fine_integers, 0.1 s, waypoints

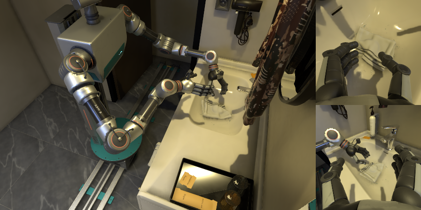R 616 22 1011, 67 69 -26, 72 -70 0, 119, tips 0 -69 145, 23 68 147, 0 68 147, -23 68 147. L 719 176 816, 38 -60 -70, -85 -53 0, 47, tips 0 33 145, 23 -32 146, 0 -32 147, -23 -32 147. Camera 663 -875 1793, -21 64 -74, 95 30 -1
61586,2200,101075,-20058,-8481,-15336,11928,0,-6915,14497,2303,6770,14667,0,6783,14700,-2303,6775,14684,71894,17608,81646,22737,-12523,9559,4749,0,3335,14496,2303,-3157,14623,0,-3184,14678,-2303,-3165,14685

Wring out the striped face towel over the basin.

61518,2201,101142,-19956,-8428,-15424,11847,0,-6928,14506,2303,6762,14675,0,6774,14708,-2303,6767,14692,73150,16936,77646,22810,-12578,9495,4744,0,3358,14425,2303,-3189,14629,0,-3156,14710,-2303,-3200,14612
